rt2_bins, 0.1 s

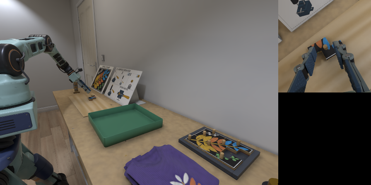R 448 550 87, 55 -27 -79, -42 -91 1, 44. Base. Camera 137 -634 385, 57 78 -27, 81 -59 0

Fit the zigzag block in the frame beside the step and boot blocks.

0 128 128 128 128 128 128 174 128 128 128
